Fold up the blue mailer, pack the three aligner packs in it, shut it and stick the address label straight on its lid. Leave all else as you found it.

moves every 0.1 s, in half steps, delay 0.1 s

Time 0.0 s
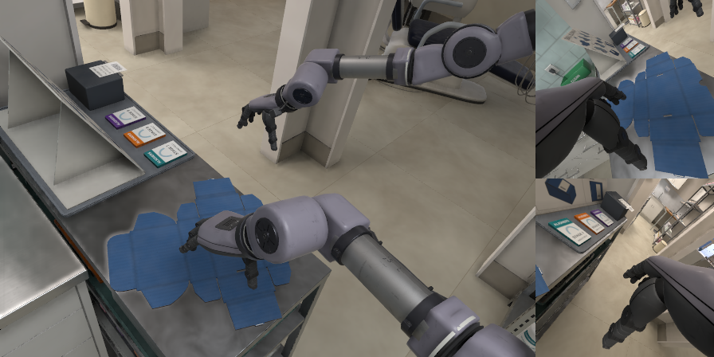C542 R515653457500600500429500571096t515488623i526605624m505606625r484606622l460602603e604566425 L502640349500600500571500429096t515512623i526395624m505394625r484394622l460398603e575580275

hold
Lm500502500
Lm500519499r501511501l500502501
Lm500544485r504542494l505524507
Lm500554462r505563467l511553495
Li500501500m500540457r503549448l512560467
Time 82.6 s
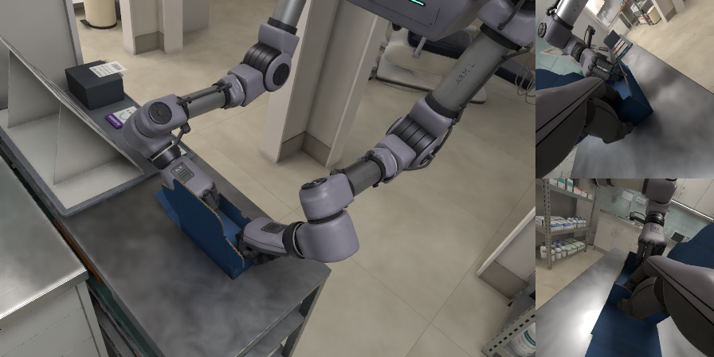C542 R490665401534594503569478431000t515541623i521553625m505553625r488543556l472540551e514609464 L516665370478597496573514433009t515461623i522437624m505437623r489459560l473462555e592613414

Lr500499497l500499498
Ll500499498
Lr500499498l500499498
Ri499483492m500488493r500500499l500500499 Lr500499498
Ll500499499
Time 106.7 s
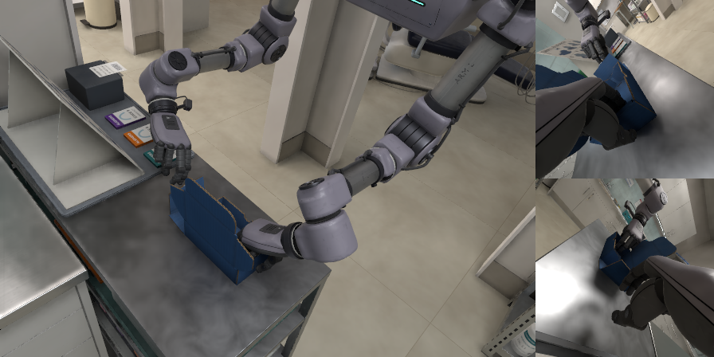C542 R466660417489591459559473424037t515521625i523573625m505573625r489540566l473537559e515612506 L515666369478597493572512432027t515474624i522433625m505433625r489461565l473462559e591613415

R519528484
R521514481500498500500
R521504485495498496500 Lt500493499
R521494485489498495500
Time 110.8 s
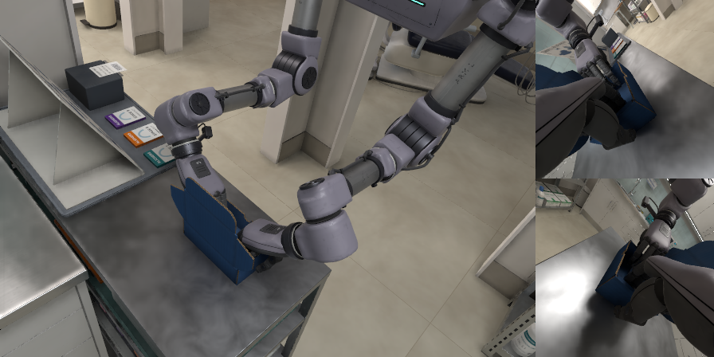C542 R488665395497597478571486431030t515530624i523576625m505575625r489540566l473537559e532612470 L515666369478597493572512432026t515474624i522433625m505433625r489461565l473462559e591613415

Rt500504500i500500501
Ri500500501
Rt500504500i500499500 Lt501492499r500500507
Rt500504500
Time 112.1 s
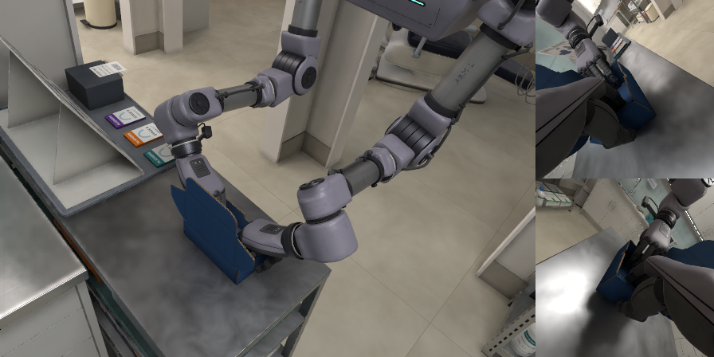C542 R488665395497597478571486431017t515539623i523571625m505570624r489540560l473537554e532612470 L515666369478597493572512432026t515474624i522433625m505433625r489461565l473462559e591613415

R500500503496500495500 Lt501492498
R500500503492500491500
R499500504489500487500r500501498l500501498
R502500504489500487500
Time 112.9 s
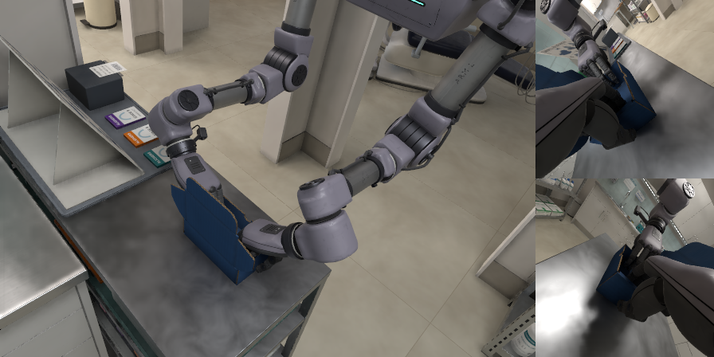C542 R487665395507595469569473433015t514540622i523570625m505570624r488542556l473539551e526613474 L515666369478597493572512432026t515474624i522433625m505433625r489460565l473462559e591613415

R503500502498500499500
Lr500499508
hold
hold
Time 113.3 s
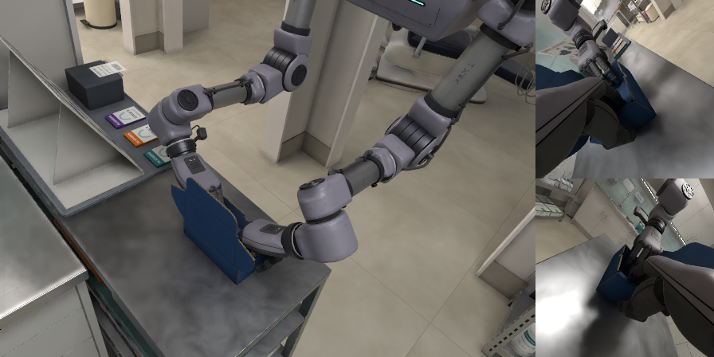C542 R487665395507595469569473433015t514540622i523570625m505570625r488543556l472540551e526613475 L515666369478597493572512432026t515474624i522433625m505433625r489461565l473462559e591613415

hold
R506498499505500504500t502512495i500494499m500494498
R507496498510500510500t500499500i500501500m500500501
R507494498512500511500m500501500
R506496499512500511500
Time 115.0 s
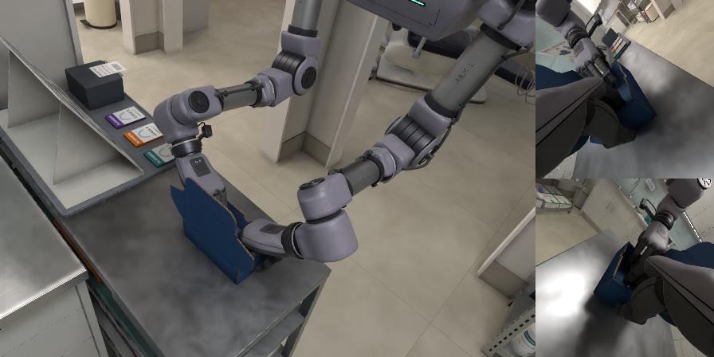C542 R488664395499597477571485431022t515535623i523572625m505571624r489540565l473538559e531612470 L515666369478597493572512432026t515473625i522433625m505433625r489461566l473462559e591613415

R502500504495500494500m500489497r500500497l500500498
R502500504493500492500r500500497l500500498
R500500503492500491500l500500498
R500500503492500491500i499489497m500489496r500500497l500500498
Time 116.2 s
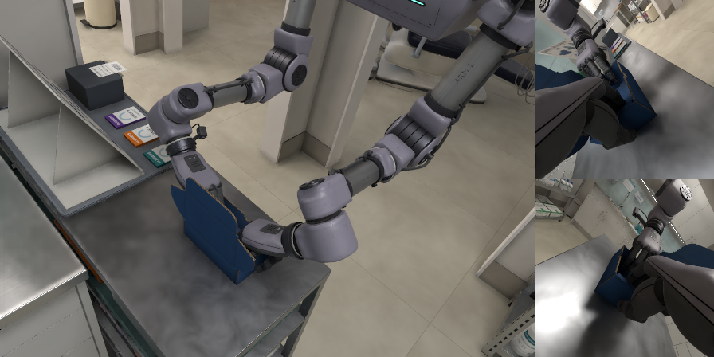C542 R487664395507595468569473433012t515540622i522567624m505567624r488542556l472539552e526613475 L515666369478597493572512432026t515474624i522433625m505433625r489461565l473462559e591613415

hold
hold
hold
hold
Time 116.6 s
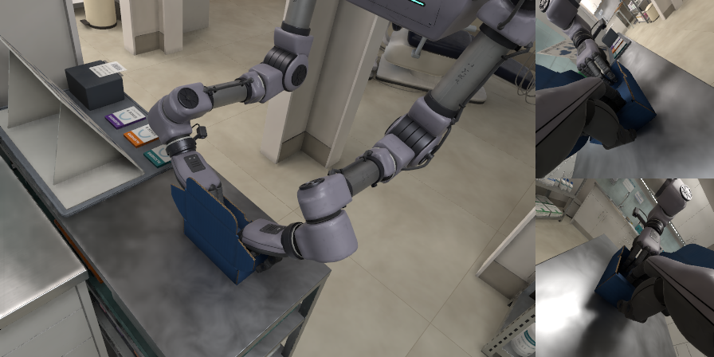C542 R487664395507595468569473433012t515540622i522567624m505567624r488543556l472539552e526613475 L515666369478597493572512432026t515474624i522433625m505433625r489461565l473462559e591613415

hold
hold
hold
Lr500499508
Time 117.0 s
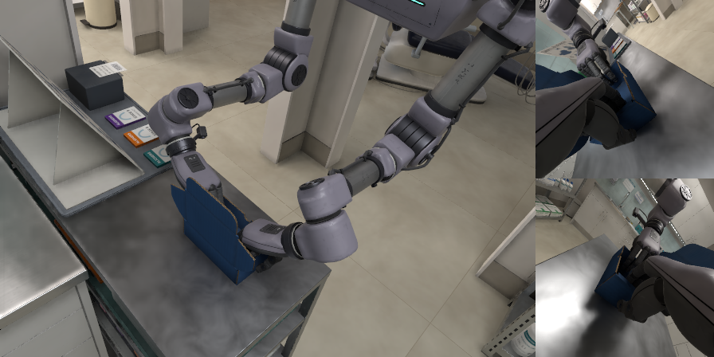C542 R487664395507595468569473433012t515540622i522566624m505567624r488543556l472539552e526613475 L515666369478597493572512432026t515474624i522433625m505433625r489461565l473462559e591613415

hold
hold
hold
hold
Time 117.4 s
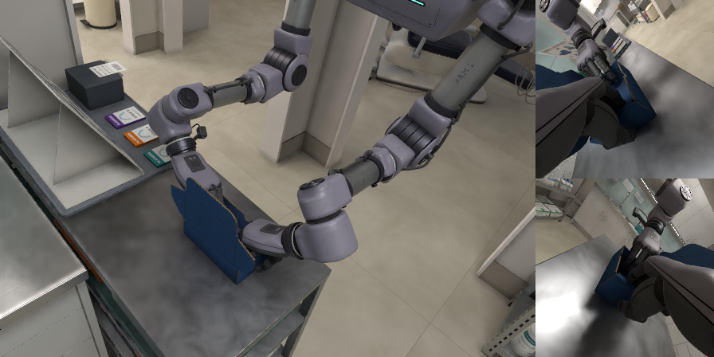C542 R487664395507595468569473433011t515540622i522566624m505566624r488543556l472539552e526613475 L515666369478597493572512432026t515474624i522433625m505433625r489461565l473462559e591613415

hold
hold
hold
hold
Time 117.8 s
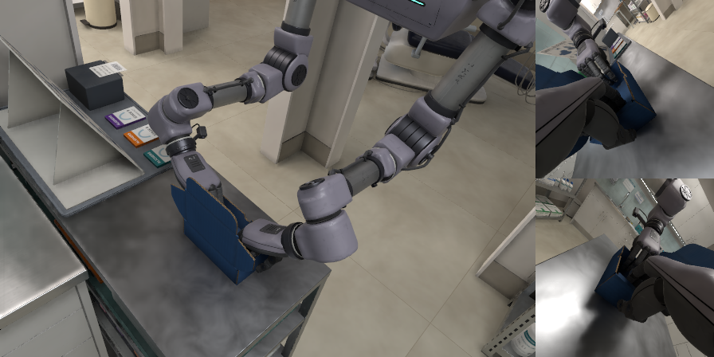C542 R487664395507595468569473433011t515540622i522566624m505566624r488543556l472539552e526613475 L515666369478597493572512432026t515474624i522433625m505433625r489461565l473462559e591613415

hold
hold
hold
Lt500492499
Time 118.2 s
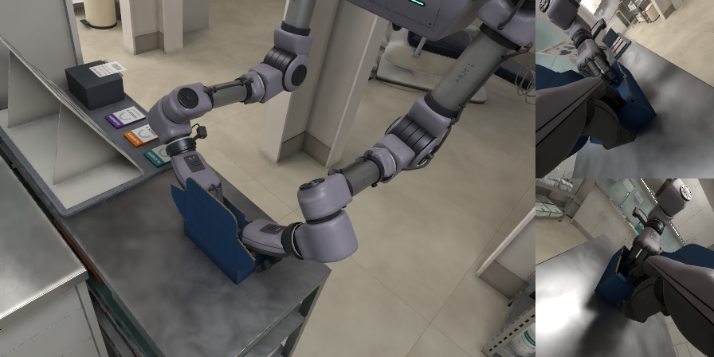C542 R487664395507595468569473433010t515540622i522565624m505566624r488543556l472539552e526613475 L515666369478597493572512432026t515474624i522433625m505433625r489461565l473462559e591613415

hold
hold
hold
Lt501493499
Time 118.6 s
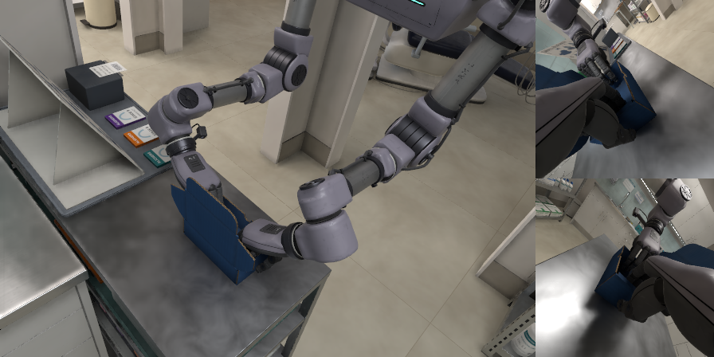C542 R487664395507595468569473433010t515540622i522565624m505566624r488543556l472539552e526613475 L515666369478597493572512432026t515474625i522433625m505433625r489461565l473462559e591613415

hold
Rt504521491i500493498m500492497l500501499
Lt501493498
hold
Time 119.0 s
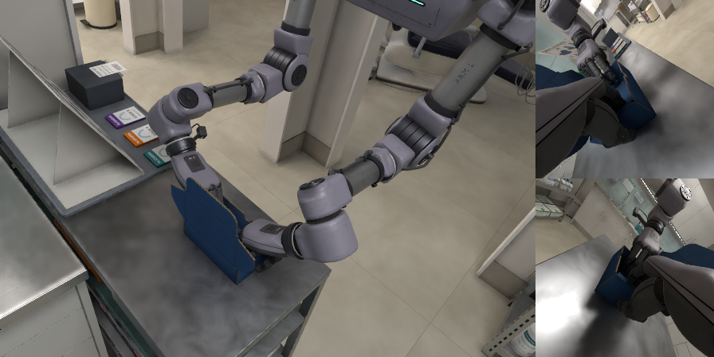C542 R487664395507595468569473433010t515541622i522565624m505565624r488543556l472540551e526613475 L515666369478597493572512432026t515474625i522433625m505433625r489461565l473462559e591613415

hold
hold
hold
hold
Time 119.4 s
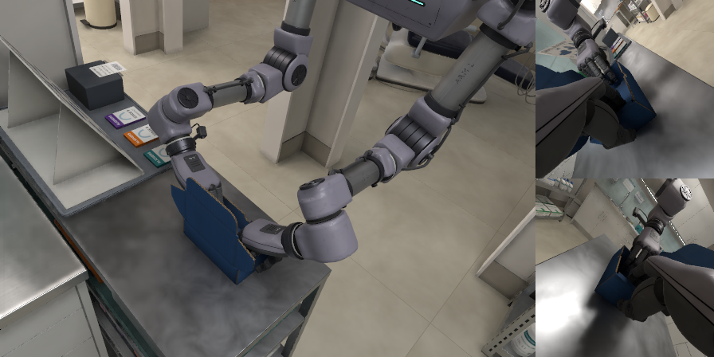C542 R487664396507595468569473433009t515541622i522565624m505565623r488543556l472540551e526614475 L515666369478597493572512432026t515474624i522433625m505433625r489461565l473462559e591613415

hold
R506500499496500495500
R504500501494500491500
R502502501491500488500
R502500501490500490500 Lt501493499
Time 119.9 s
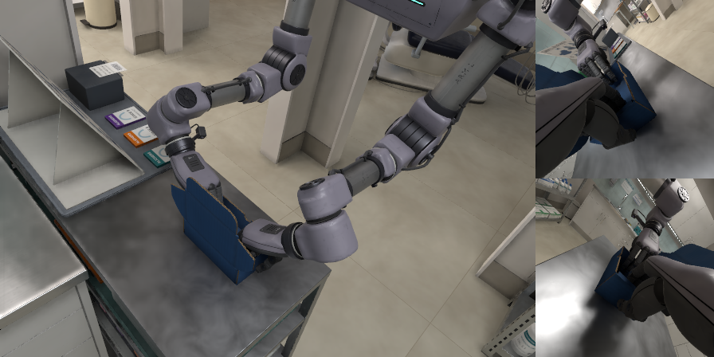C542 R487664396509594467568470433008t515541622i522564624m505565623r488543556l472540551e525614476 L515666369478597493572512432026t515474624i522433625m505433625r489461565l473462559e591613415

R503500502488500489500t504522490i499490497m500489496
R504500501491500488500
hold
Rt504521490
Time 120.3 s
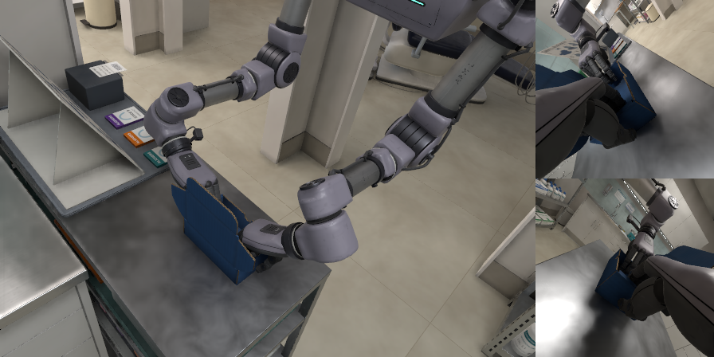C542 R487664396515591461566461436005t515543622i522562623m505564624r488543556l472540551e521614479 L515666369478597493572512432026t515474625i522433625m505433625r489461565l473462559e591613414

R504498498497500498500
Lt501494498
hold
hold
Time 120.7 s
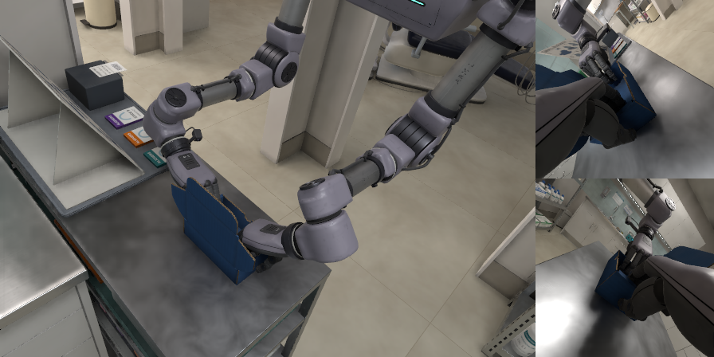C542 R487664396516590460565460436005t515543622i522562624m505564624r488543556l472540551e521614479 L515666369478597493572512432026t515474625i522433625m505433625r489461565l473462559e591613414

Lr500498508
hold
R504500498500502500500
R507500498505502506500
R507502498511500513500 Lt501493499
R508502496514500515500
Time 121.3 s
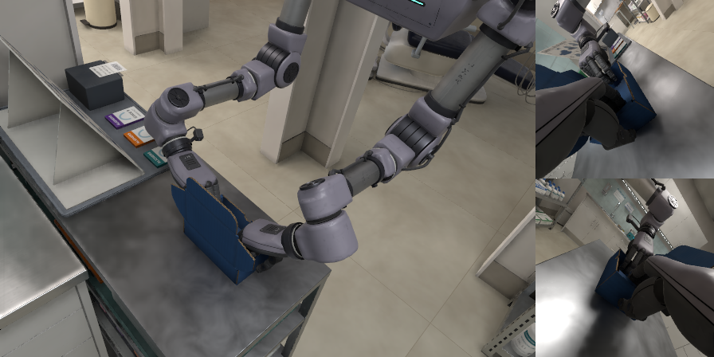C542 R487664396513592462566463435005t515543622i522562624m505564624r488543556l472540551e522614479 L515666369478597493572512432026t515474624i522433625m505433625r489460565l473462559e591613414

R508504496517500515500 Lr500499508
R508504496517500515500 Lt501493499
R508504496515500516500
R510510497512500514500
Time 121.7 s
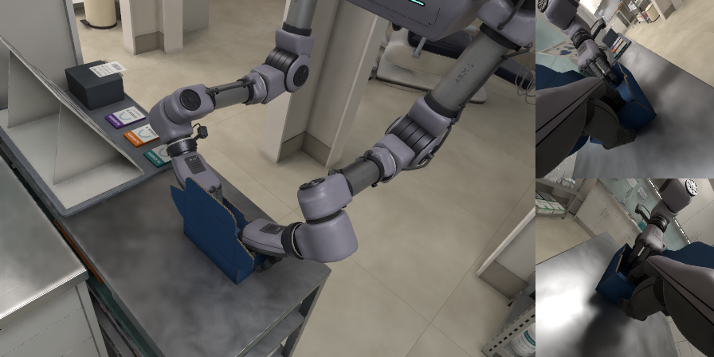C542 R487665396503596472570478432005t515543622i522562623m505563623r488543556l472540551e527613474 L515666369478597493572512432026t515474624i522433625m505433625r489460565l473462559e591613415

R508514499508500509500
R509520502505500504500
R509526502 Lr500500508
R510532503t504522489
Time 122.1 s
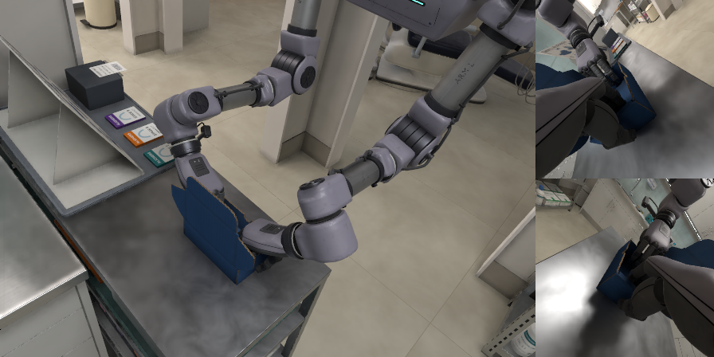C542 R487665396497597477571486431004t515543622i522562623m505562623r488543556l472540551e531613471 L515666369478597493572512432026t515474624i522433625m505433625r489460565l473462559e591613415

R512536504
R512536504
R512536504
hold
Lt501492499
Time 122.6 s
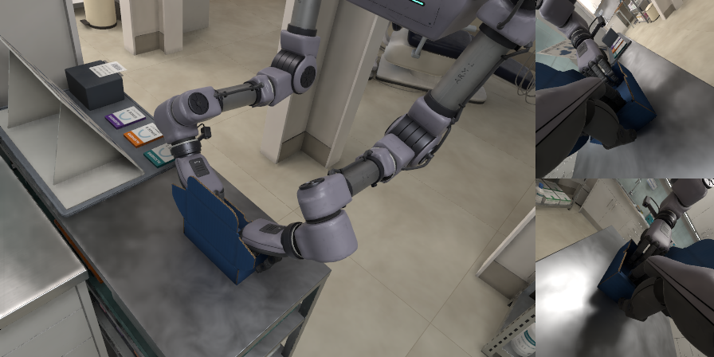C542 R487666396496597475571485431004t515544621i522562623m505563623r488543556l472540551e532613471 L515666369478597493572512432027t515474625i522433625m505433625r489461565l473462559e591613415

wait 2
R512530504t502511496i500496499m500496499 L506516509t501496499i500497500m500496500
R513526502507500498500t500499500i500499500m500499500 L506512509t501500499i501493500m500493500
R513520502i500501500m500501500 L506508509t501504499i501492500m500492500
R512514504504500495500 L506506509t501505499
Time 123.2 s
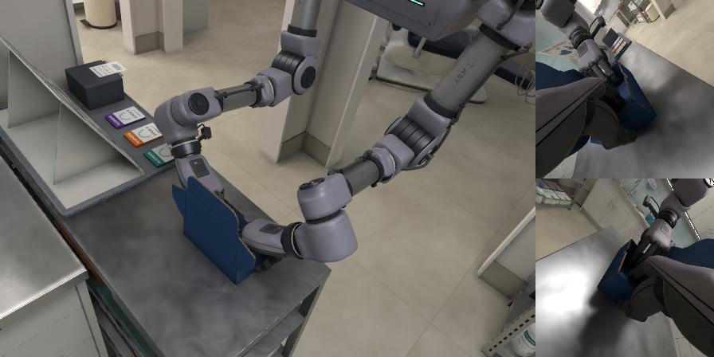C542 R487666395496597476571486431007t515541622i522562623m505563623r488543555l472540551e532613471 L515666369478597494572512432033t515476624i523428625m505428625r489461567l473462559e591613415

R509508504t500502499i500502500m500502500 L506502509t500505499
R506498505501500496500t501502499i500502500m500502500r500500501 L505496506504502498500t499504500
R506470505498500493500t501497500i500505501m500505501r500500501 L509470502508502506500t499503501r500500504
R501436506493498492500t501484502i501511502m500510502r500500504l500499504 L510438490514504515500r500500496
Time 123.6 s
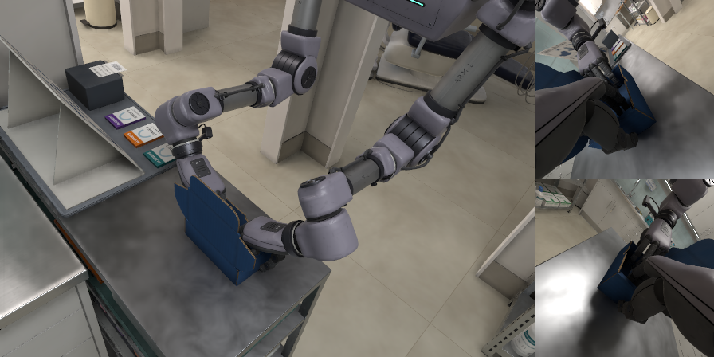C542 R489665396499597476571484431010t514540622i522564623m505565623r488543556l472540551e532613471 L516665370478598496572513432043t515482624i523424625m505424625r489460573l473462559e591613415

R495420511492502491500t500478503i501514502m500513502r500499506 L517426483521504518500r500500493
R492428524493508490500t500479502i501515501m500514501l500499504 L529434477525506516500
R485446548499524494500t500484501i501514500m500513501r500499504l500499504 L554454463532506514500
R478464571504542501500t500487500i501513500m500512500r500498504l500499504 L575472448539508511500
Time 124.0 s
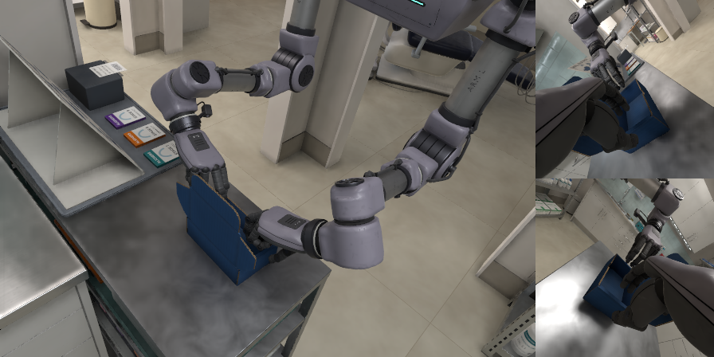C542 R487650399503596471567476429049t515517624i524581626m505581625r488542562l473539555e531614475 L520650367467594511567531433044t515483625i523424625m505424625r489460567l473462559e600615406

R476480577509552502500t500488500i501512500m500512500l500499504 L576486447537506507500
R471488573509556502500t500488500i501511500m500512500r500499502l500499502 L562492456529506504500
R464496563510556500500t500488500i501510500m500511500 L532496476518502503500
R463504554510556500500t500488500i501510499m500511500
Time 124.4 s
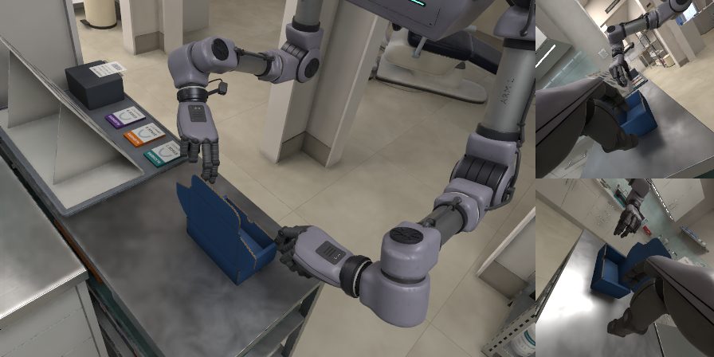C542 R482646414493597477537481409080t515502625i525597626m505596625r489540565l473538559e536615492 L533647358464587533563549439044t515483625i523424625m505424625r489460566l473462559e617611385

R461506550508556499500t500489499m500508500 L501502498
R461506550508558499500t500492498m500505500 L500502500
R460506548510558497500
R461506546511556498500
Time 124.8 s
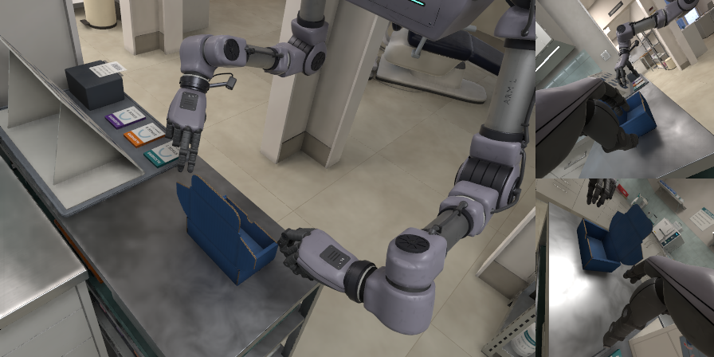C542 R473646425487598487498487401096t515488623i526605625m505606625r489540566l473538559e541614501 L534647358464587534563550440044t515483625i523424625m505424625r489460566l473462559e618610383

R460506548511556498500
R460506548510556500500
R460506548510556500500
R461508546510556497500
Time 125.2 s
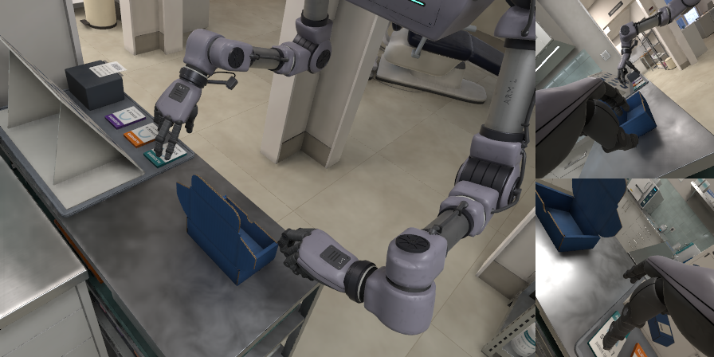C542 R465647436487599499459494409096t515488623i526605625m505606625r489540566l473538559e545614503 L534647358464587534563550440044t515483625i523424625m505424625r489460566l473462559e618610383

R465516541510550497500
R468526536508544499500
R481546523507528500500
R492560511504514501500
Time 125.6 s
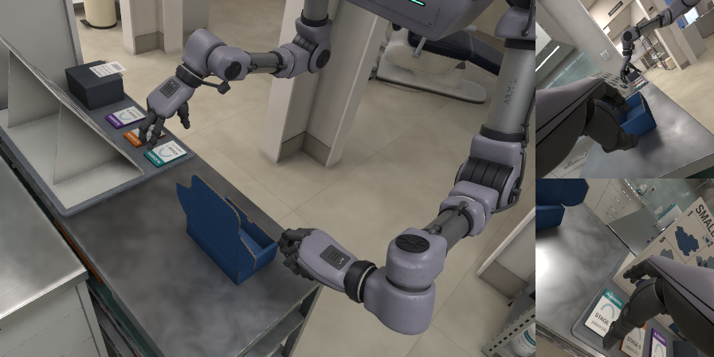C542 R459651444490599509431499428096t515488623i526605625m505606625r489540566l473538559e545614504 L534647358464587534563550440044t515483625i523424625m505424625r489460566l473462559e618610383

R498546503
hold
R500502500
hold
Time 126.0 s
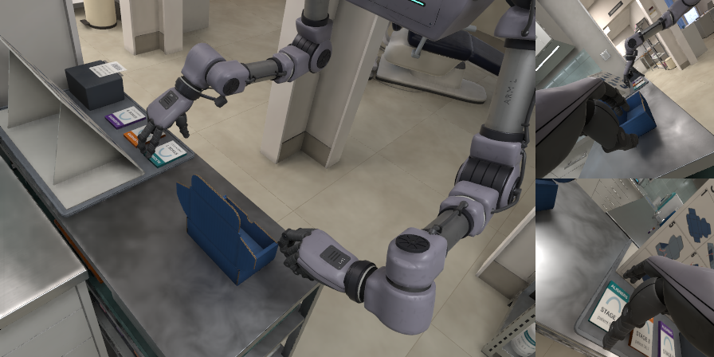C542 R458658445490599510429500430096t515488623i526605625m505606625r489540566l473538559e545614504 L534647358464587534563550440044t515483625i523424625m505424625r489460566l473462559e618610383

hold
hold
R498500499
R498500496
hold
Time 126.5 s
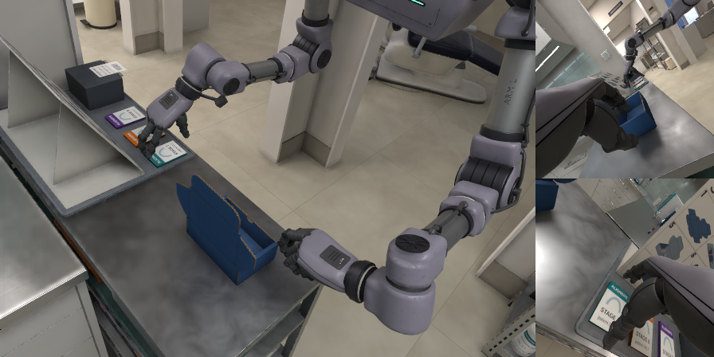C542 R458658445490599510429500430096t515488623i526605625m505606625r489540566l473538559e545614504 L534647358464587534563550440044t515483625i523424625m505424625r489460566l473462559e618610383

hold
hold
R500520500
R501538498
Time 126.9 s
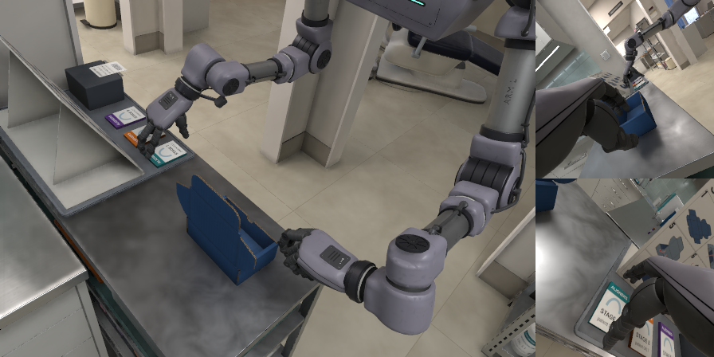C542 R458659444490599510429500430096t515488623i526605625m505606625r489540566l473538559e545614503 L534647358464587534563550440044t515483625i523424625m505424625r489460566l473462559e618610383

R503542500
R500532500
R500518500
hold
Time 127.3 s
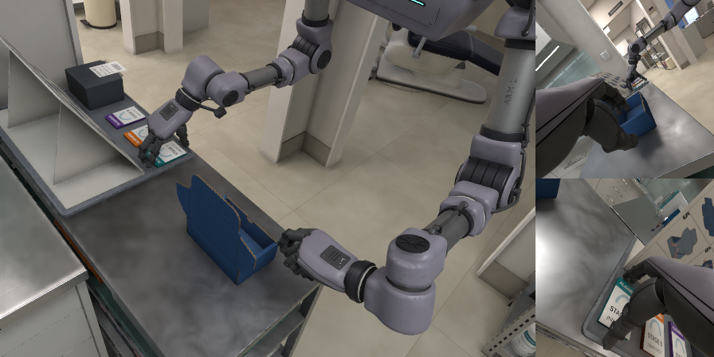C542 R458666444490599510429500430096t515487623i526605625m505606625r489540566l473538559e545614503 L534647358464587534563550440044t515483625i523424625m505424625r489460566l473462559e618610383

hold
R500500500498500499500t501501501
hold
hold
Rt501505502i500498501m500498500
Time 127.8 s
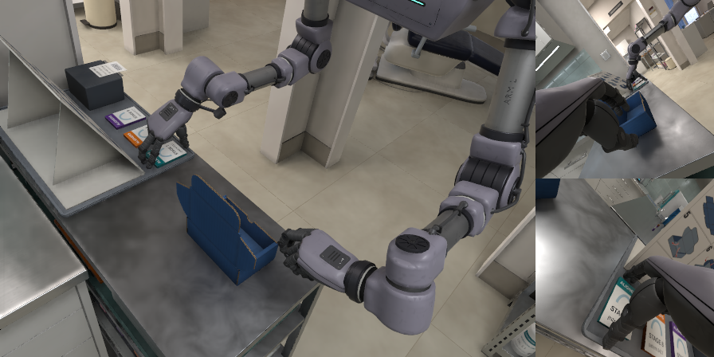C542 R458666444491599510429500430096t515487623i526605625m505606625r489540566l473538559e545614503 L534647358464587534563550440044t515483625i523424625m505424625r489460566l473462559e618610383

Rt500507502i499495501m500495500
hold
R500502500i500495500m500495500
Rt500505500i500496500m500495500
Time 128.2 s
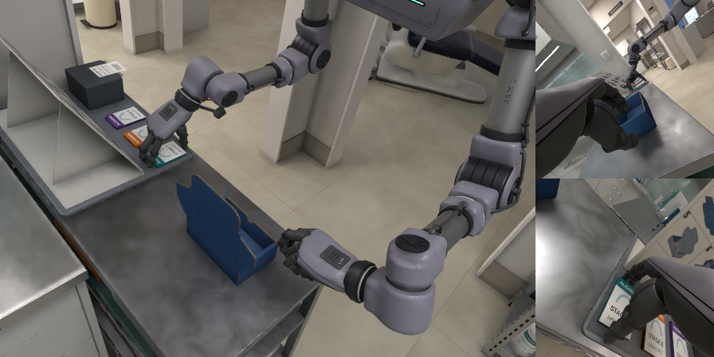C542 R458666444491599510429500430093t515492624i525600626m505602625r489540566l473538559e545614503 L534647358464587534563550440044t515483625i523424625m505424625r489460566l473462559e618610383

Ri500496500m500495500
Ri500496500m500495500
R500502500499500502500t501502501i500501500m500495500
Rt501502501i500501500m500499500
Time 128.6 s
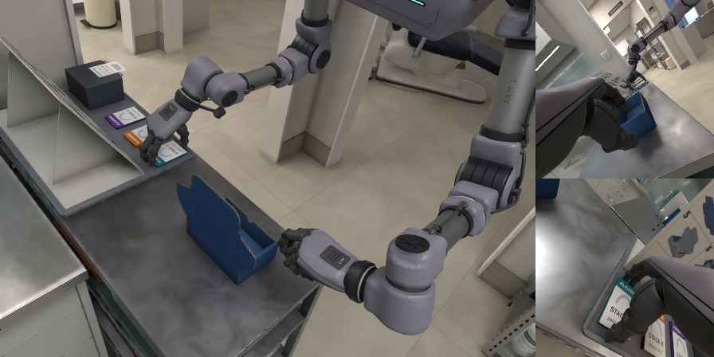C542 R458666444491599510429500430088t514493624i525596625m505596625r489540566l473538559e545614503 L534647358464587534563550440044t515483625i523424625m505424625r489460566l473462559e618610383

Rt501508501i500498500m500499500
Rt501512501i500495500m500498500r500500497l500500497
Rm500497500
Rm500496500r500500497
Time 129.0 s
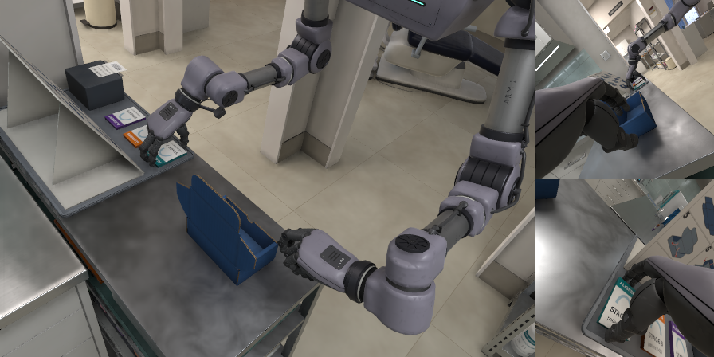C542 R458666444491599510429500430086t514494624i525595625m505596625r489540564l473538558e545614503 L534647358464587534563550440044t515483625i523424625m505424625r489460566l473462559e618610383

Ri500496501r500500497l500500498
R502504501l500500498
Rr500500497l500500498
R500500500
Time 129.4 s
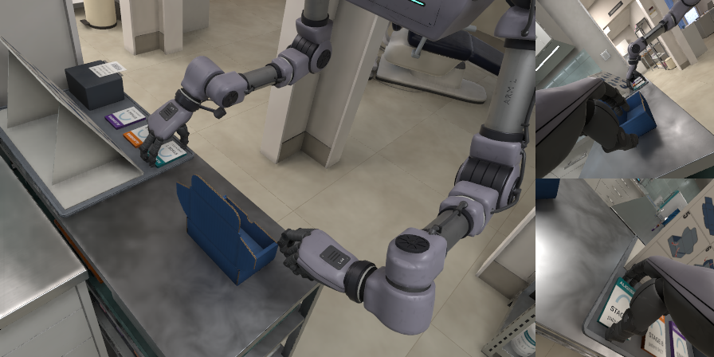C542 R458666444490599510429500430085t514496624i525596625m505596625r489540560l473538555e545614503 L534647358464587534563550440044t515483625i523424625m505424625r489460566l473462559e618610383

R500486500i500495501m500495500r500501498l500501498
R501466498
R501440498
R500422497502496501500
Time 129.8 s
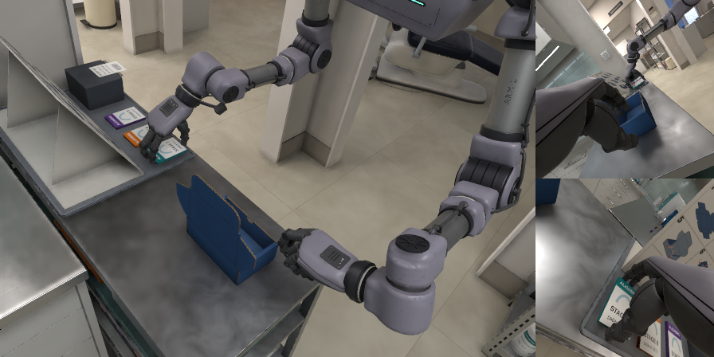C542 R458662444490599509429500430085t515496624i525596626m505596625r488541558l473539553e545614503 L534647358464587534563550440044t515483625i523424625m505424625r489460566l473462559e618610383

R502426494502488501500t500509501r500501499l500501499
R505442489500480500500
R509466484500468500500
R510484480500458500500
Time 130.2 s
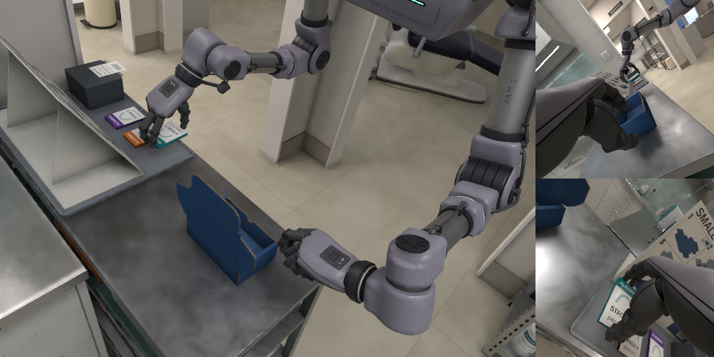C542 R459648443489599509436499423085t514496624i525596626m505596625r488542557l472539552e544614503 L534647358464587534563550440044t515483625i523424625m505424625r489460566l473462559e618610383

R512496477500454500500
R512498477500454500500
R513498475498452499500
R513496475498450499500
